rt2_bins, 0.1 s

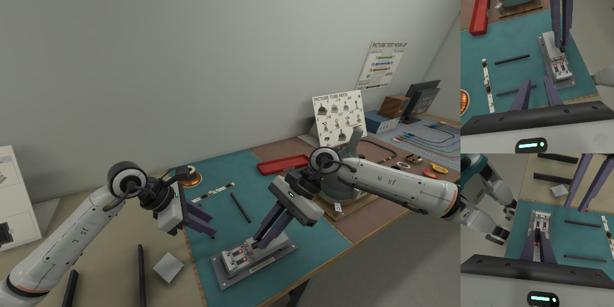R 408 -142 86, -16 57 -81, 96 27 0, 13. L 476 -12 91, 9 -58 -81, -99 -16 0, 34. Base. Camera 158 -16 529, 83 -15 -54, -17 -98 0

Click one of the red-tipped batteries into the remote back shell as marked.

0 128 129 128 128 129 129 241 136 144 129 129 127 124 187 128 128 128
